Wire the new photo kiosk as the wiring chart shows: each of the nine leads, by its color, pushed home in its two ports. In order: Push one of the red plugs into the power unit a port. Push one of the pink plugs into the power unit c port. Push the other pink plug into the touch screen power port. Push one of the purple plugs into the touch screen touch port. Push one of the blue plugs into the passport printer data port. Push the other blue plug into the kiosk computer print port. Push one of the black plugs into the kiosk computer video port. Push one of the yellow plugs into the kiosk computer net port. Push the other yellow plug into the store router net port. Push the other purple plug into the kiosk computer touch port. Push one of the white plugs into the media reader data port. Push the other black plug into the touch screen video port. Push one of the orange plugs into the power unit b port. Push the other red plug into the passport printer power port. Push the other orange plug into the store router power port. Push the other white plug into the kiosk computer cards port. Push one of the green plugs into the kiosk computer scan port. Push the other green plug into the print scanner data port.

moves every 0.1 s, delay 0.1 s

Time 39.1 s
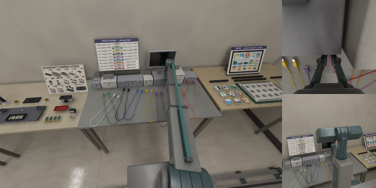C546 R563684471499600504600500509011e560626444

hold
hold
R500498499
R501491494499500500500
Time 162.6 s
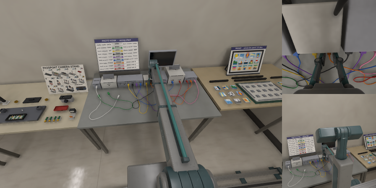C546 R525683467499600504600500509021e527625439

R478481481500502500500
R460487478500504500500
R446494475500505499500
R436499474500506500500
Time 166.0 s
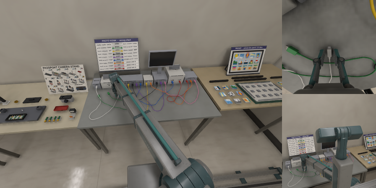C546 R444692431501600503596500473027e455633407

R500500500
hold
hold
hold
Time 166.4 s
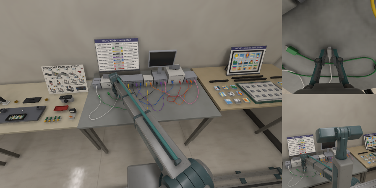C546 R444692431501600503596500473016e455633407

hold
R500499500
R500491500
R500483501500498500500
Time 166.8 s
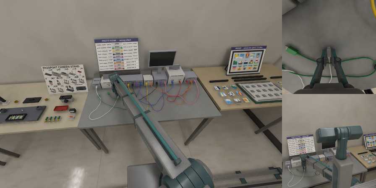C546 R444692431501600503596500473012e455633407

R501477506500495500500
R502476515500491500500
R503481530500486500500
R503488545500482500500
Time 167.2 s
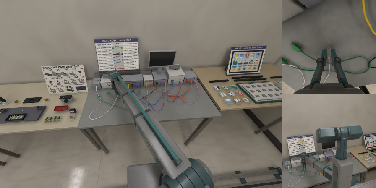C546 R444687433501600504597500477012e456629409

R504494555500479500500
R504498557500479500500
R505500550500482500500
R504500537500486500500
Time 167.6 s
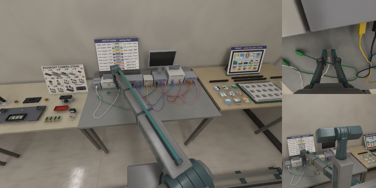C546 R445684449500600503600500499012e456626423

R502500523
R501500512
hold
R500500502
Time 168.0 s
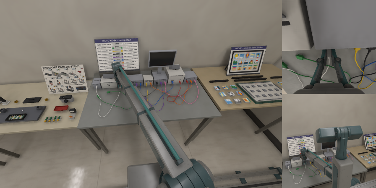C546 R446684456500600503600500508012e457626432

hold
hold
hold
R500500502
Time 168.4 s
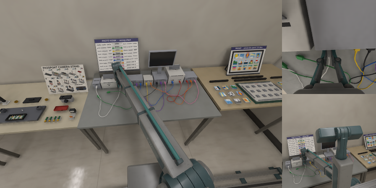C546 R446684457500600503600500508012e457626432

R500500504
R500500506
R500500507
R500500508
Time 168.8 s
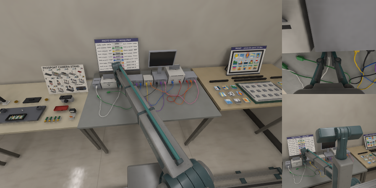C546 R446684458500600503600500508012e457626433

R499500508
R499500508
R499500508
R499500509
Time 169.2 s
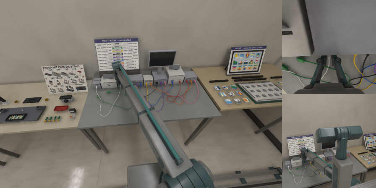C546 R446684460500600503600500508012e457626436

R499500510
R499500511
R499500513502500500500
R499500513
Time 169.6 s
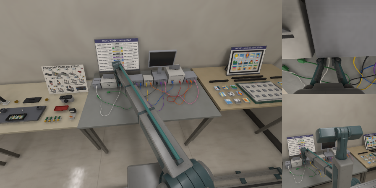C546 R446684462500600502600500509012e456626438

R500501501500500500500
R500500501502500500500
hold
hold
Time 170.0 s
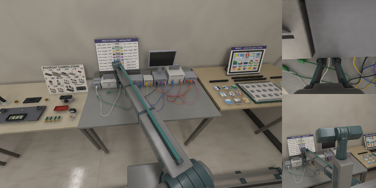C546 R446684462500600501600500509012e456626438

hold
hold
R501500499501500500500
R501500498
R501500497
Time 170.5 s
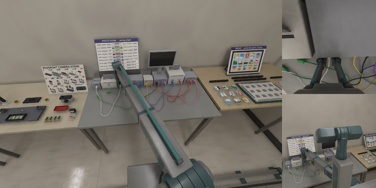C546 R446684462500600503600500509012e456626437

hold
hold
R500500500500500500500
hold
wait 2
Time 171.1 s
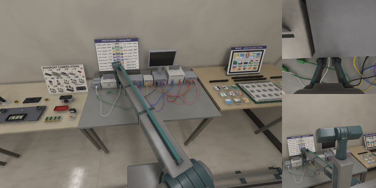C546 R446684461499600504600500509012e457626436

R500500500500500500514
R500500500500500500510
hold
hold
hold
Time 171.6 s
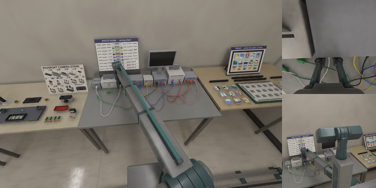C546 R446684461499600504600500509023e457626436

hold
R500496498
R501488493
R500481488500498500509
R497480486500493500500
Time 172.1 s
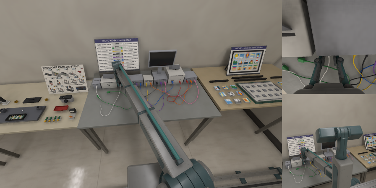C546 R446682460500600504600500509022e457625436

R493483486500486500500
R489489488500481500500
R486494489500477500500
R484497490500475500500
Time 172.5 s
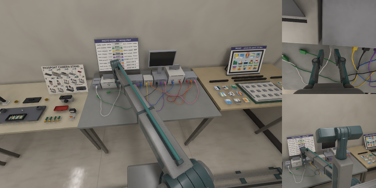C546 R444677456499600504597500522031e456621432

R483499491500474500500
R482500491500474500500
R482501492500474500500
R482501492500474500500
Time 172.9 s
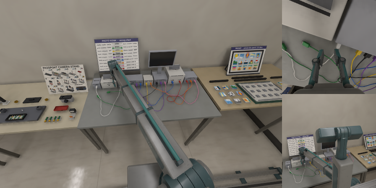C546 R439677454498600504588500548031e452620430

R483501492500474500500
R483501492500474500500
R482501492500474500500
R482501492500474500500
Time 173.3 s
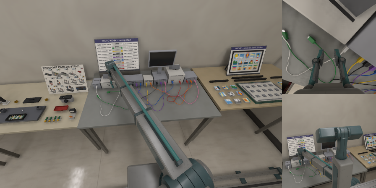C546 R433677451497600503571500570031e447620428

R482501493500473500500
R482501493500474500500
R482501493500474500500
R482502493500474500500
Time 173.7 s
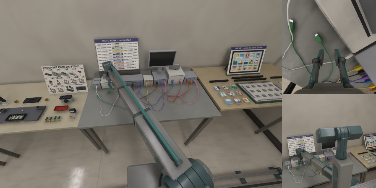C546 R428677449497600502549500587031e443620426

R482501493500474500500
R482501493500474500500
R482501494500474500500
R483501494500475500500
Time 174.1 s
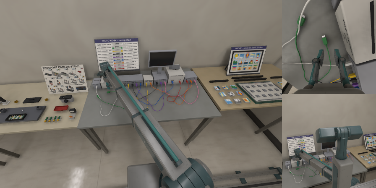C546 R422678447496600501524500597031e438621425

R486501495500478500500
R490501496500485500500
R494500498
R497500499
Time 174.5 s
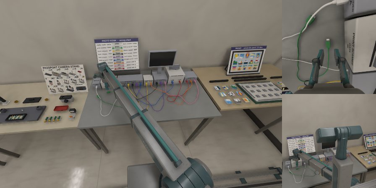C546 R418678445496600500502500600031e434621424

hold
hold
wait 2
R499509500500501497500
R498520499500501494500
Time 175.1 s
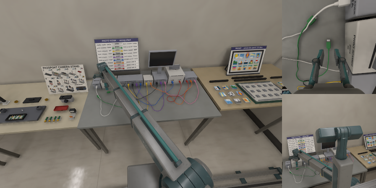C546 R418678445496600500501500600031e433621424

R498532499500502493500
R499538499500502493500
R500533500
R500525500
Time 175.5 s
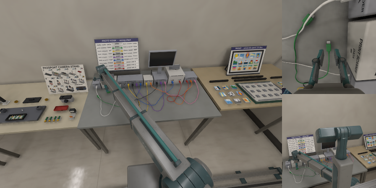C546 R417686445502600500502500600031e430628424

hold
hold
hold
R500501500500500500469
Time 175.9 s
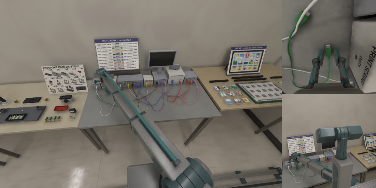C546 R417692445504600500503500600031e429633424

hold
hold
hold
hold
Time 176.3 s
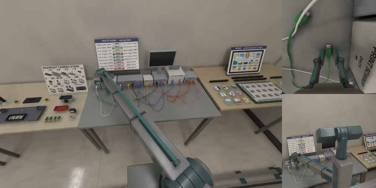C546 R417692445504600500503500600021e429633424

hold
R500499500
R500491500
R500482499500501500500
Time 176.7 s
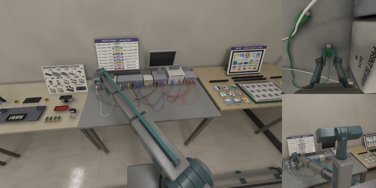C546 R417692445504600500503500600016e429633424

R500474499500507501500
R501472500500514503500
R505474502500520504500
R510477503500523505500
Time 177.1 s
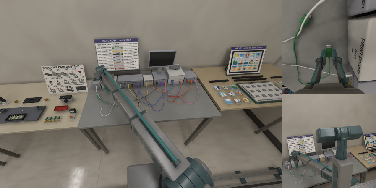C546 R417685445503600500511500599016e429628424

R517483504501525505500
R522488505502525505500
R525492506502525505500
R526496506502525505500
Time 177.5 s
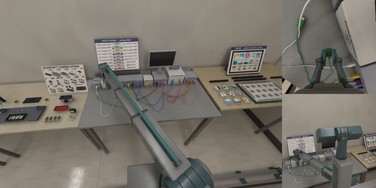C546 R422679446498600501536500593016e435622424

R527498507502525504500
R527499507503525504500
R527500507503525504500
R527500507503525504500
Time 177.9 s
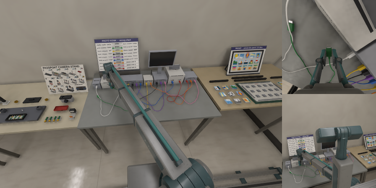C546 R430679448494600505559500581016e445622424

R528500507503525503500
R527500507504525503500
R527500507504525503500
R528500507505525503500
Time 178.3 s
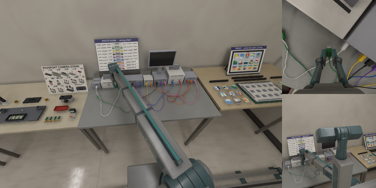C546 R438679450492599510578500562016e453622423

R528500507504525502500
R528500507505525502500
R527500507505526502500
R527500507505526502500
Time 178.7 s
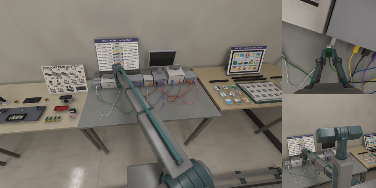C546 R447679452493598517592500540016e461622421

R526503507505525501500
R523507508504523501500
R517514509503517500500
R511518509
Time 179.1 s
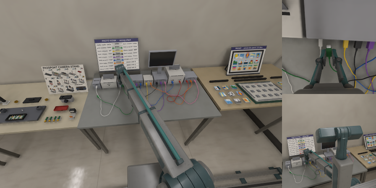C546 R455680455497597523599500515016e466623419

R505516507
hold
R501505502
hold
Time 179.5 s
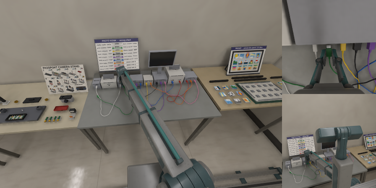C546 R457684457498597524600500509016e468628420

hold
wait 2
R500500501
R500500503
R500500505
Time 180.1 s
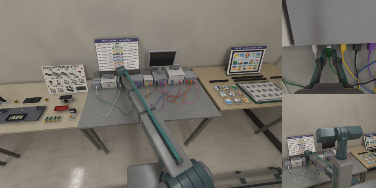C546 R457685457498597524600500509016e468628420

R500500507
R500500507
R499500508
R499500508
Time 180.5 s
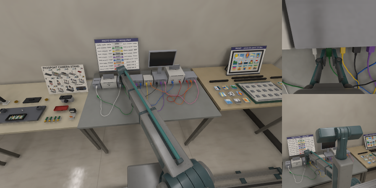C546 R457685459498597524600500509016e468628422

R499500508
R499500509
R499500511
R499500512
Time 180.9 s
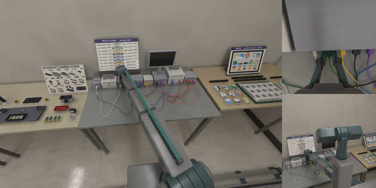C546 R457685460498597523600500509016e467628424

R499500513
R499500512
R500501501500500500500
R500501501502500500500
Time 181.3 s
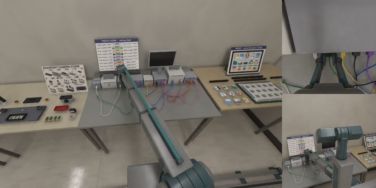C546 R456684462498598521600500509016e467628427

hold
hold
hold
hold
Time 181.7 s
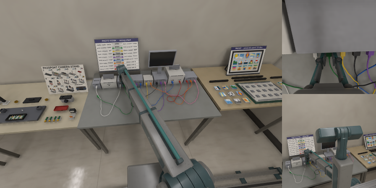C546 R456685461498597523600500509016e467628425

R501500499501500500500
R501500498
R501500497
R501500497501500500500
hold
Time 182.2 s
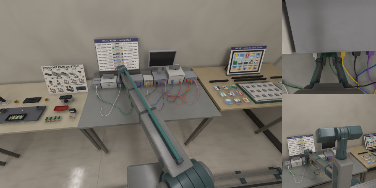C546 R456685461498597524600500509016e467628424

hold
hold
R500500500500500500500
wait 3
R500500500500500500514
R500500500500500500510
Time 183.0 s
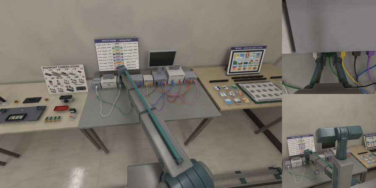C546 R456685461498597525600500509016e468628424

hold
hold
R500499499
R500492496
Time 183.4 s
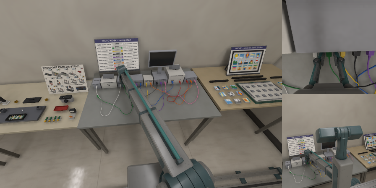C546 R456685461498597525600500509026e468628424

R500483491499500500505
R495478485499498500500
R486477482498496500500
R470484478497493499500
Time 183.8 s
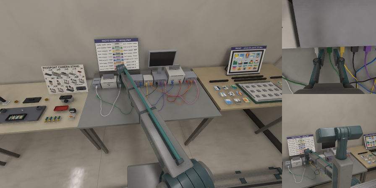C546 R456680458498597524600500510030e467625422

R453490475495489499500
R439497472494486499500
R432500470493485499500
R429502470493484498500
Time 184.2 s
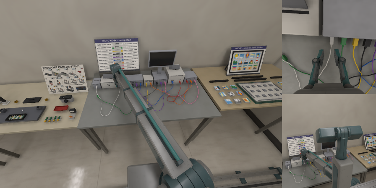C546 R445677452496598520598500518031e458621418

R429502470493484498500
R429502469493484498500
R429502469494484498500
R430502469494484497500
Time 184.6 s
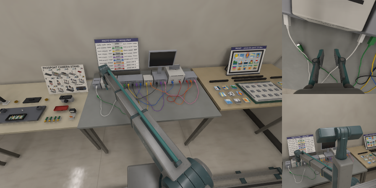C546 R421677442496599511593500537031e439621415

R431502470494485497500
R441502475495487497500
R454502481496489498500
R470501487497493499500
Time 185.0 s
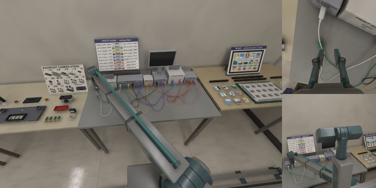C546 R400678433498600505586499551031e419621411

hold
hold
R497500499
R499500500
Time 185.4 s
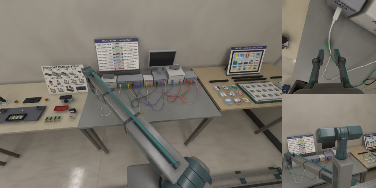C546 R395678431498600503584500554031e412621410

hold
R500500500
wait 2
R492501503500498500496
R483502505500497500500
R475504507500495500500
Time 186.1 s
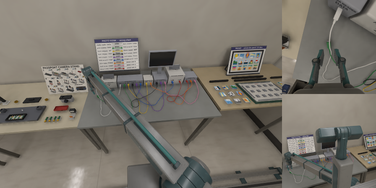C546 R394678431498600503584500555031e411621410

R472507508500495500500
R477518506500496500500
R485530504500497500500
R492535502
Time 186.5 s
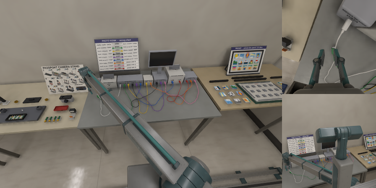C546 R386681433498600503581500559027e404623413

R497532502
R503522503
R509511506
R513505509
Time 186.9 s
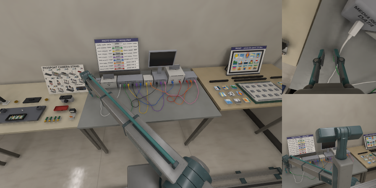C546 R385690434498600503580500560027e403632413

R515502509
R514503505
R514504500
R513504493
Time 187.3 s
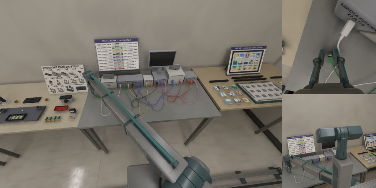C546 R389691436498600503580500560027e406633415

R512503489
R511502487
R509501487
R506501490
